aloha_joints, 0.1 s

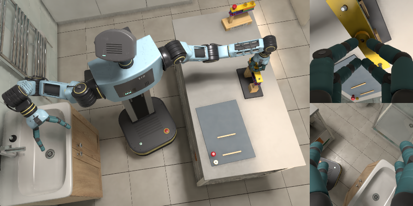R joints 106 134 -42 129 132 -98 78, 218 -407 1356, 66 16 -73, 34 -93 10, 112, tips 19 -66 131, 19 66 131, -19 66 131, -19 -66 131. L joints -2 46 62 68 28 -111 161, 215 704 980, 5 -6 -100, 75 66 -1, 11, tips 18 15 131, 19 -12 132, -19 -7 132, -19 8 131. Torso joints 809. Base. Camera 668 -76 2379, -35 10 -93, 44 90 -7
[-0.043, 0.810, 1.091, 1.193, 0.483, -1.934, 2.803, 0.10, 0.018, 0.015, 0.131, 0.019, -0.012, 0.132, -0.019, -0.007, 0.132, -0.019, 0.008, 0.131, 1.843, 2.337, -0.726, 2.249, 2.296, -1.715, 1.364, 1.00, 0.019, -0.066, 0.131, 0.019, 0.066, 0.131, -0.019, 0.066, 0.131, -0.019, -0.066, 0.131, 0.809, 0.000, 0.000, 0.000]

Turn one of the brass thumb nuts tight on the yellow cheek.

[-0.078, 0.824, 1.074, 1.188, 0.526, -1.931, 2.632, 0.00, 0.018, 0.014, 0.131, 0.019, -0.005, 0.131, -0.019, -0.003, 0.131, -0.019, 0.004, 0.130, 1.841, 2.335, -0.723, 2.250, 2.297, -1.714, 1.367, 1.00, 0.019, -0.066, 0.131, 0.019, 0.066, 0.131, -0.019, 0.066, 0.131, -0.019, -0.066, 0.131, 0.809, 0.000, 0.000, 0.000]
